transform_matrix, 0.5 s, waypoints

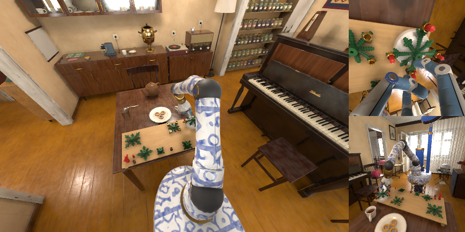R 551 -154 139, -12 -33 -94, -37 -86 35, 36, tips 0 28 102, 21 12 146, -22 12 147. Base. Head -18 47. Camera 16 127 778, 65 -21 -73, -31 -95 0
matrix: 0.922 -0.366 -0.122 0.551 -0.386 -0.861 -0.331 -0.154 0.016 0.352 -0.936 0.139; gripper: 0.036; thumb: 0.000 0.028 0.102; index: 0.021 0.012 0.146; middle: -0.022 0.012 0.147
base: 0.000 0.000 0.000
head: -0.313 0.820

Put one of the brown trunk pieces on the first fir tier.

matrix: 0.816 -0.562 -0.134 0.444 -0.578 -0.795 -0.186 -0.162 -0.002 0.229 -0.973 0.129; index: 0.022 0.012 0.146; middle: -0.022 0.012 0.146
